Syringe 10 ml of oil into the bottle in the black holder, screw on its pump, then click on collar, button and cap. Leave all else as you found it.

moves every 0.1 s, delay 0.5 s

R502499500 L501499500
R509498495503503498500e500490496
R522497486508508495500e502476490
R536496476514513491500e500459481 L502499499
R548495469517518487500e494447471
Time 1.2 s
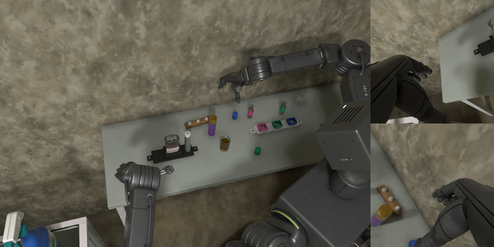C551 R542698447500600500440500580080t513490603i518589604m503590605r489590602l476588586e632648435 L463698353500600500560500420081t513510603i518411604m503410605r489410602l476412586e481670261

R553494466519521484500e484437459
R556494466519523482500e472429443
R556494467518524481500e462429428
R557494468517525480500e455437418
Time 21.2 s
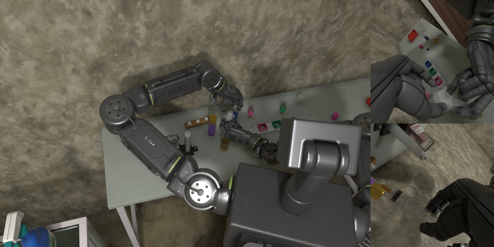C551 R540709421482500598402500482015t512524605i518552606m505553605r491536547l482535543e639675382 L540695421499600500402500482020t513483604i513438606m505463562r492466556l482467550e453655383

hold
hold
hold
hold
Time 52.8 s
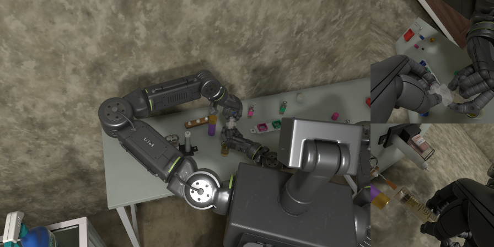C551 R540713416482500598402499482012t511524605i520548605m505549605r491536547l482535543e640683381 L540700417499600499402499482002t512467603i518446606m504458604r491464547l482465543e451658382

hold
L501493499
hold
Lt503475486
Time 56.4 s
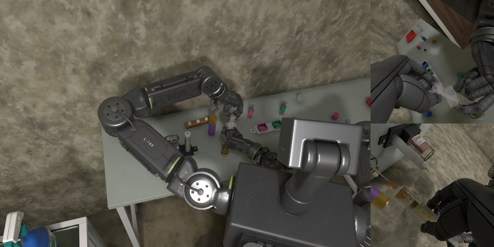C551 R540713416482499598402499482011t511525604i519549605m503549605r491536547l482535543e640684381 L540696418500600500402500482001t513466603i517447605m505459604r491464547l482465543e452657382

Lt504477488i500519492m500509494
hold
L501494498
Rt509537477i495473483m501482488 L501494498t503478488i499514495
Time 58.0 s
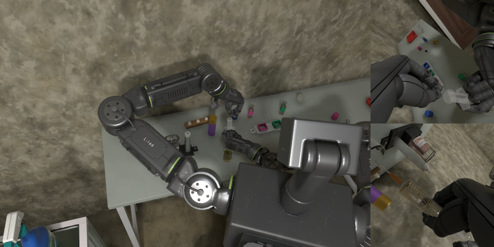C551 R540714416482500598402500482000t515536602i519542603m505540601r491536547l482535543e640684381 L541694418500600500402500482000t514461603i521454607m505462603r492466555l482467550e452656382

R502500497502500502500 L501492497t498524501i500485499m501479501r500500502
R502500496502500503500 L502493496m500485500
R503500497503500504500 L502495494t500507500i499494500
R503500497504500504500 L503498491
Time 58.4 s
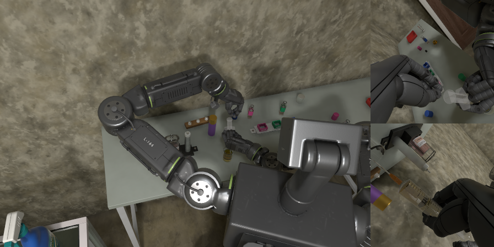C551 R540714416482500598402500482000t515536602i519542603m505540601r491536547l482535543e640684381 L541694418500600500402500482000t514461603i520453606m505461604r492466553l482467549e452656382

R503501497504500504500 L503499489
R502501496504500504500 L503499488
R502501496504500504500 L503499488
R502500496504500504500 L503499489
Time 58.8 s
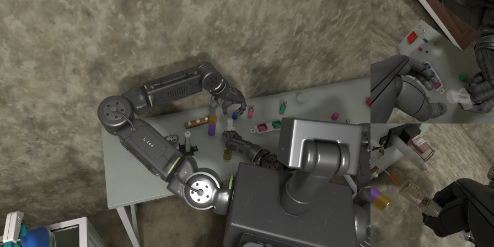C551 R540714415482498598402498482000t514536602i519542603m505540601r491536547l482535543e641686380 L541692417500600500402500482033t513484604i521438605m506439605r492466555l482467550e452655382

R502500497503500504500t504529483i494477485m499490493 L503500489
R502500497502500503500 L502500491
L502501492
R501499498501500501500 L501503494
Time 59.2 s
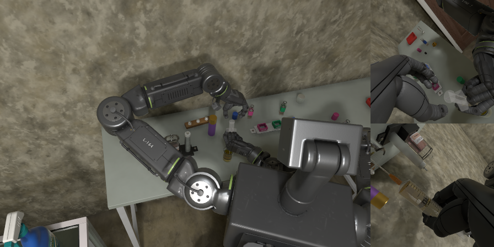C551 R541714414482492598402494482000t514536602i519542603m505540601r491536547l482535543e642690379 L541691414500600500402500482036t513485605i520436605m506436605r492466555l482467550e451655381

R501499499 L501505496
L501508498
L501510499
L501511499
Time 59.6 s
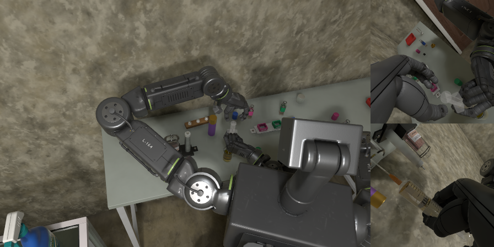C551 R542714414483488598402490481000t514536602i519542603m505540601r491536547l482535543e642693378 L542691411500600500402500482036t513485605i520436605m506436605r492466555l482467550e451655381

L501511498
Rt503529484i494477486 L501510498
L501507499
L501504499
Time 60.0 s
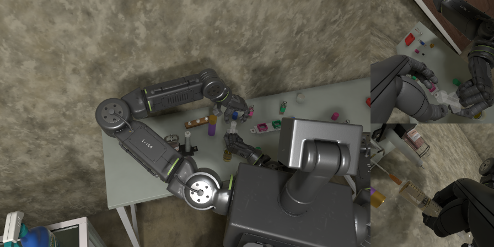C551 R542714414483488598402490481000t514536602i519542603m504540601r491536547l482535543e642694378 L542694410500600500402500482036t513485605i520436605m506436605r492466555l482467550e451656380

hold
hold
hold
L500499497t500496500i500504500m500503500
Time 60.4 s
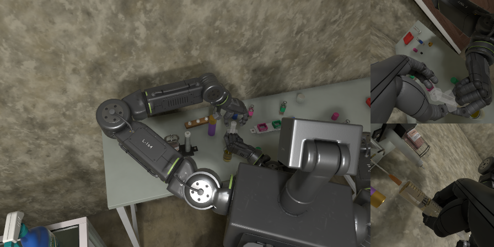C551 R542714414483488598402490481000t514536602i519542603m504540601r491536547l482535543e642694378 L542697410500600500402500482036t513485605i520436605m506436605r492466555l482467550e450657381

L499498497500500499500t500494500i500505500m500505500
Li500505500
L500498498t500495500i500506500m500505500
Lt500496500i500506500m500505500
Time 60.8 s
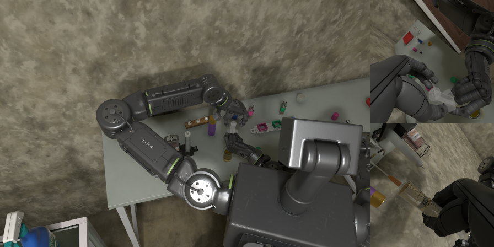C551 R542714414483488598402490481000t513536602i519542603m504540601r491536547l482535543e642693378 L542698410500600500402500482036t513485605i520436605m506436605r492466555l482467550e450658381

L501499498t500496500i500506500
Lt500496500i500506500m500505500
Rt503530482i494478486m499490492 Lt500496500i500506500m500505500
Lt500495500i500506500m500505500
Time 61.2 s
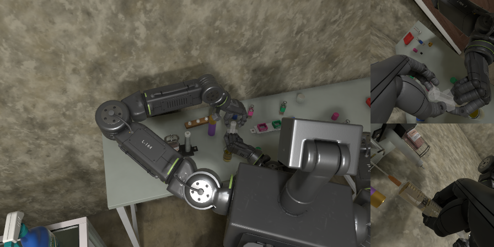C551 R542714414483488598402490481000t513536602i519542603m504540601r491536547l482535543e642693378 L542698410501600500402501482026t513480605i520441605m506441605r492466555l482467550e450658380

Lt500499500i500506500m500505500
Li500505500m500505500
Lt500494498i499503498m500501499
Lt501486496i499505498m499503498r500500498l500500499
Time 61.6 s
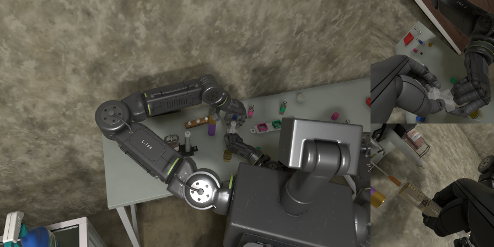C551 R542714414483488598402490481000t513536602i519542603m504540601r491536547l482535543e642693378 L542698410501600500402501482015t513475605i520448606m506446605r492466555l482467550e450658380

Rt503529483i494479487m499489492 Lt502479493i498507497m499506497l500500498
Lt502480493i498509496m499507496r500500497l501500498
Li498510496m500508496l501500498
Lr500500498l501499498
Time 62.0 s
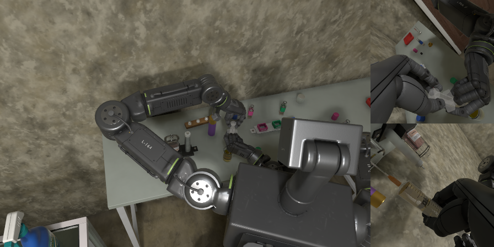C551 R542714414483488598402490481000t513536602i519542603m505540601r491536547l482535543e642694378 L542698410501600500402501482011t513476605i520453606m506451606r492466555l482467550e450658380

Lr500500498l500500498
Li497510496r500500498l500500498
hold
L501498499r500500498l500500498
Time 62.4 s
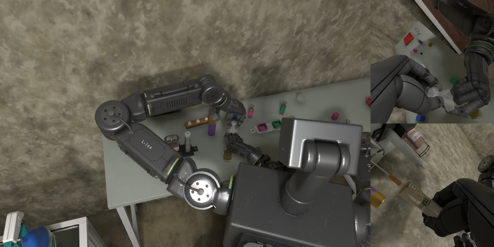C551 R542714414483488598402490481000t513536602i519542603m504540601r491536547l482535543e642694378 L542698409501600500402501482008t513472604i520453606m505451605r492466553l482467548e450658380

L501497499
L501495499
L501495498r499499499l500499499
L501494498
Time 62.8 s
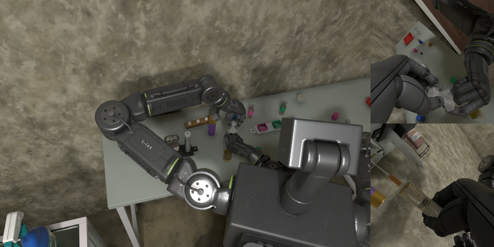C551 R542714414483488598402490481000t513536602i519542603m504540601r491536547l482535543e642694378 L542698410501600500402501482008t513472604i521453606m505451605r492466550l482467545e450658380

hold
L501495499
Lr500499499l500499499
L501495499
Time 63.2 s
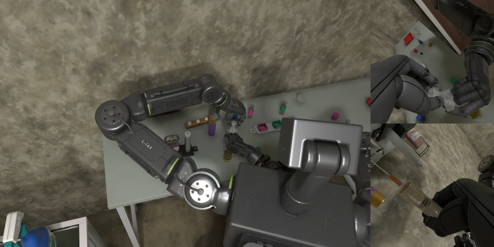C551 R542714414483488598402490481000t513536602i519542603m504540601r491536547l482535543e642693378 L542697410501600500402501482008t513472604i520453606m505451605r492466549l482467544e450658380

hold
hold
hold
hold
